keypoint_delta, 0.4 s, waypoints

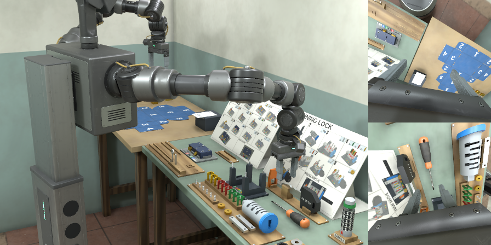R 350 672 1460, 0 100 1, -91 0 -42, 46. L -123 450 2215, 0 100 0, -62 0 78, 110. Base. Camera 1609, 0 31 95, 100 0 0

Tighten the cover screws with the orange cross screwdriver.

R542547406501500498501500499 L500500500 B500500500
